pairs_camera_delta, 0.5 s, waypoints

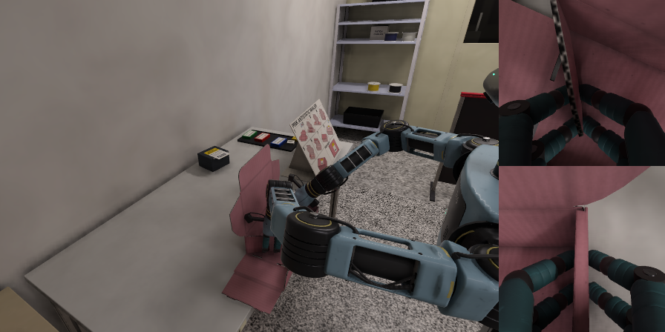R 138 159 1051, -57 54 63, 45 -44 78, 3, tips 19 -9 129, 19 11 128, -19 11 129, -19 -9 128. L 67 263 896, -7 86 50, 9 -49 86, 0, tips 19 2 128, 19 -10 128, -19 -5 129, -19 5 129. Base. Camera 1501, -5 -88 -48

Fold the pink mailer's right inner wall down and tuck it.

R: position x=-1 y=+8 z=+7 rotation rx=+1.9 ry=-0.7 rz=+2.1 grip=+9 thumb thumb_x=+0 thumb_y=-5 thumb_z=+1 index index_x=+0 index_y=+5 index_z=+0 middle middle_x=+0 middle_y=+5 middle_z=+0 ring ring_x=+0 ring_y=-5 ring_z=+1 | L: position x=-2 y=+15 z=+7 rotation rx=-0.8 ry=+0.5 rz=-0.1 thumb thumb_x=+0 thumb_y=-15 thumb_z=-9 index index_x=+0 index_y=+25 index_z=-14 middle middle_x=+0 middle_y=+27 middle_z=-19 ring ring_x=+0 ring_y=-29 ring_z=-20 | base forward=+0 left=+0 turn_left=+0.0
